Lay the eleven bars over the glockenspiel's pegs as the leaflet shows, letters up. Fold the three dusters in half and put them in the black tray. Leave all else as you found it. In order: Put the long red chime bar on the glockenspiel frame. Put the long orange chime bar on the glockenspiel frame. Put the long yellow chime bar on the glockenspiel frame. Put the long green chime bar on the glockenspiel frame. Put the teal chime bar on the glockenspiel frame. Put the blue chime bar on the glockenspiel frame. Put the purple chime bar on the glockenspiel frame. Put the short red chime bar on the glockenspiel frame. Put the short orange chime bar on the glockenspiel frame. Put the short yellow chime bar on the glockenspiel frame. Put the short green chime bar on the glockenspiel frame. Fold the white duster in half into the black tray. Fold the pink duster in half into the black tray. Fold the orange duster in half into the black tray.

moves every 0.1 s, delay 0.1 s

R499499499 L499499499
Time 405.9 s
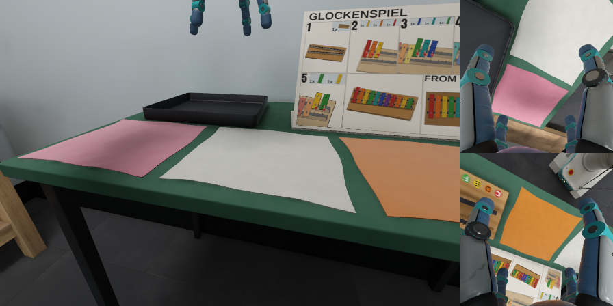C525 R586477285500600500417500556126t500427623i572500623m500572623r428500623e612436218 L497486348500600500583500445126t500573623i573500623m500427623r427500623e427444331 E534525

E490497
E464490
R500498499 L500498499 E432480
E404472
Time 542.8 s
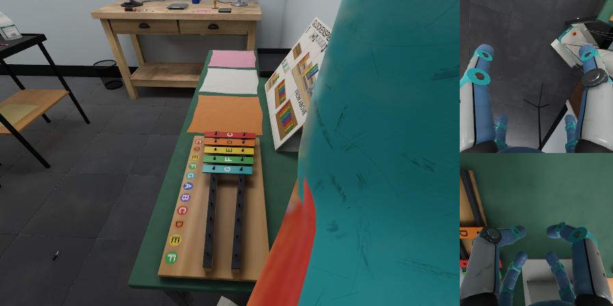C545 R572587329499600500433500575041t500473623i527500623m500527623r473500623e588464348 L376478220501600500549500587126t500573623i573500623m500427623r427500623e395451156 E440545

R541504516
R536504521
R529505529
R522505535
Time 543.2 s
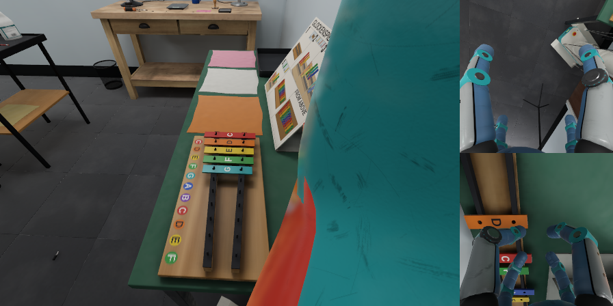C545 R589589336500600500433500575041t500473623i527500623m500527623r473500623e592463345 L376478220501600500549500587126t500573623i573500623m500427623r427500623e395451156 E440545

R516505540
R512505542
R510504543
R508504543
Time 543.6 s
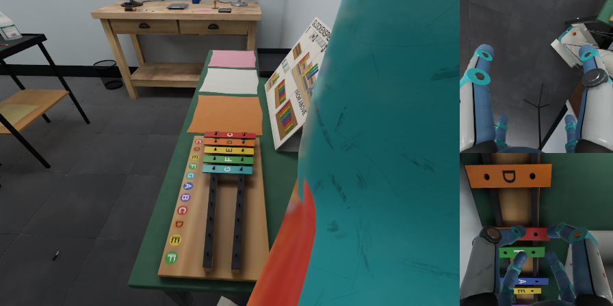C545 R597592355500600500433500575041t500473623i527500623m500527623r473500623e592467346 L376478220501600500549500587126t500573623i573500623m500427623r427500623e395451156 E440545

R506504542
R505503541e497517501
R504502535
R503501528
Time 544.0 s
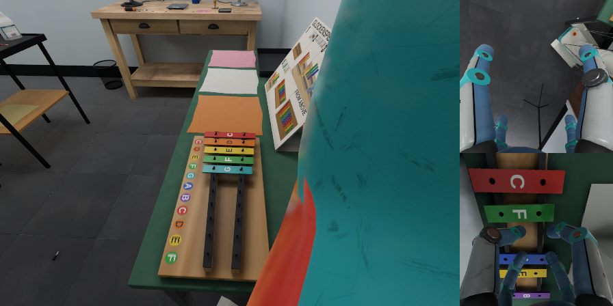C545 R599594371499600500433500575041t500473623i527500623m500527623r473500623e590472346 L376478220501600500549500587126t500573623i573500623m500427623r427500623e395451155 E440545

R501500521
R500500514
hold
hold
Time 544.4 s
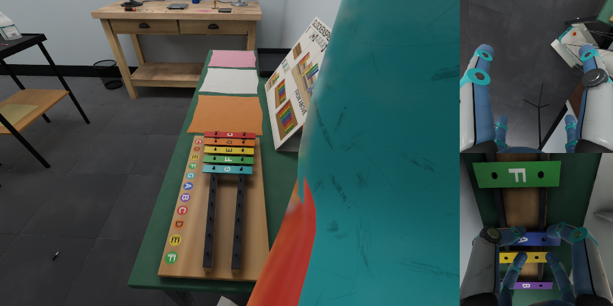C545 R600595381500600500433500575041t500473623i527500623m500527623r473500623e589477347 L376478220501600500549500587126t500573623i573500623m500427623r427500623e395451156 E440545

hold
R501499500
hold
hold
hold
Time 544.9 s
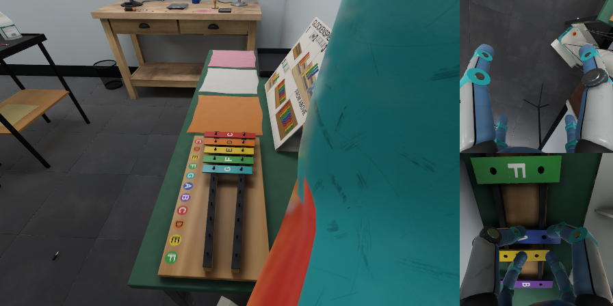C545 R600595381500600500433500575041t500473623i527500623m500527623r473500623e589478347 L376478220501600500549500587126t500573623i573500623m500427623r427500623e395451156 E440545

hold
R500501500
R499503500500501500500
R499504499
R500504499
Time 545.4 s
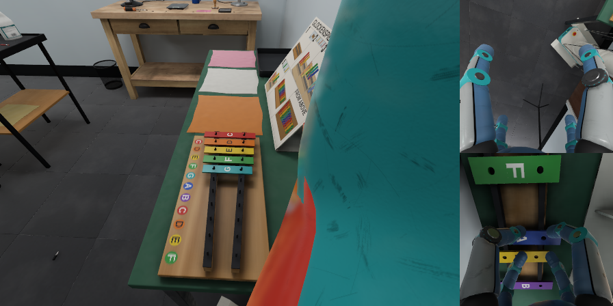C545 R600596381500600500434500575041t500473623i527500623m500527623r473500623e589479347 L376478220501600500549500587126t500573623i573500623m500427623r427500623e395451156 E440545

R500505499
R500505500
R501505500
R501504500
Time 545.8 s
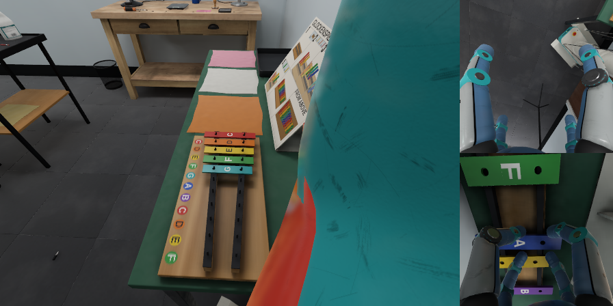C545 R600598381500600500434500575041t500473623i527500623m500527623r473500623e588481347 L376478220501600500549500587126t500573623i573500623m500427623r427500623e395451156 E440545

R500503500
R500502500
hold
hold
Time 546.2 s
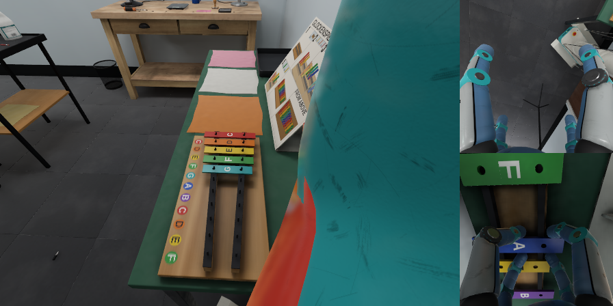C545 R600600381500600500434500575041t500473623i527500623m500527623r473500623e588483346 L376478220501600500549500587126t500573623i573500623m500427623r427500623e395451156 E440545

Rt500505500i496500500m500495500r505500500
Rt500504499i494500498m500495498r506500498
Rt500510496i484500494m500485494r516500494
Rt500516492i476500488m500476488r525500487
Rt500519490i473500485m500473486r528500485
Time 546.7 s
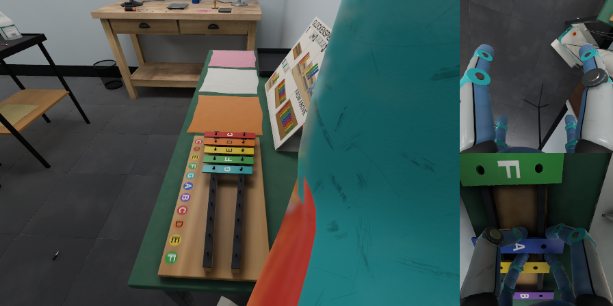C545 R600600381500600500434500575033t500477622i523500622m500523622r477500622e588484346 L376478220501600500549500587126t500573623i573500623m500427623r427500623e395451156 E440545

Rt500518491i474500486m500475487r526500486
hold
Rt500517492
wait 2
R500493499
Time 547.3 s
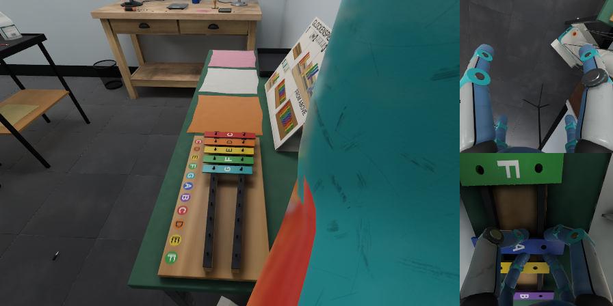C545 R600600381500600500434500575031t500478622i522500622m500522621r478500622e588484346 L376478220501600500549500587126t500573623i573500623m500427623r427500623e395451156 E440545

R499486498
R498481494
R496480486
R494483474499499500500
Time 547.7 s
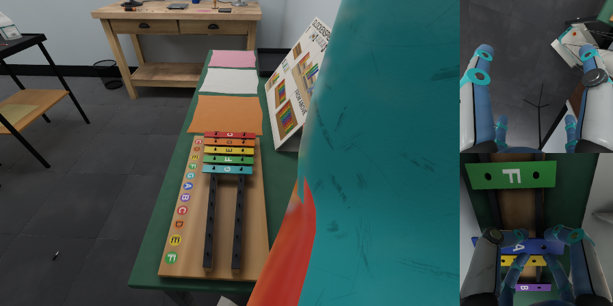C545 R599595379500600500434500575031t500478622i522500622m500522621r478500622e588478347 L376478220501600500549500587126t500573623i573500623m500427623r427500623e395451156 E440545

R492488464
R493493459
R495495459
R496497458
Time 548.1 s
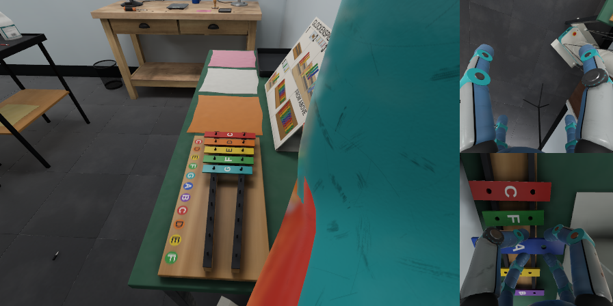C545 R596590364500600500433500575031t500478622i522500622m500522621r478500622e589467347 L376478220501600500549500587126t500573623i573500623m500427623r427500623e395451156 E440545

R496498458
R495498458
R493497459
R486496462
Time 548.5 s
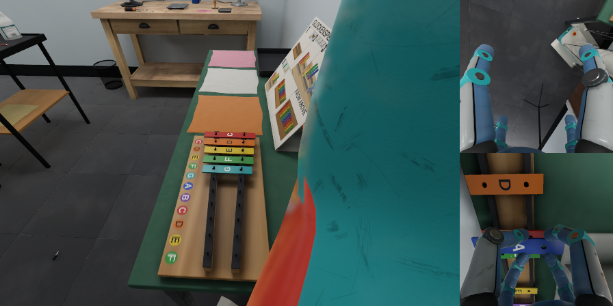C545 R594590346500600500434500575031t500478622i522500622m500522621r478500622e591463346 L376478220501600500549500587126t500573623i573500623m500427623r427500623e395451156 E440545

R478494467
R471493474
R466494479
R463494483
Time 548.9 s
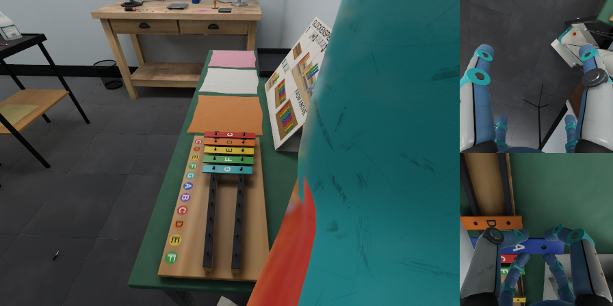C545 R583587333500600500433500575031t500478622i522500622m500522621r478500622e589462347 L376478220501600500549500587126t500573623i573500623m500427623r427500623e395451156 E440545

R462494486
R461493489e489505507
R460493492
R459493495
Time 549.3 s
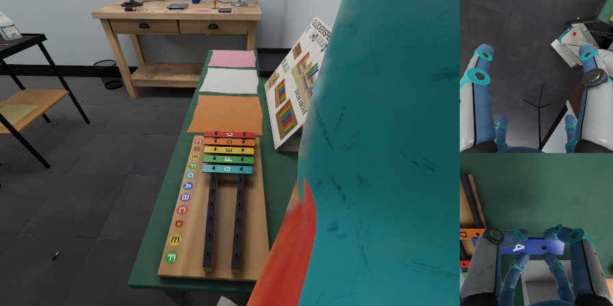C545 R566585328500600500433500574031t500478622i522500622m500522621r478500622e585464349 L376477220501600500549500587126t500573623i573500623m500427623r427500623e395451156 E440545

R459494496
R458495497
R459495498
R458496498i475499487m500476488r525499487
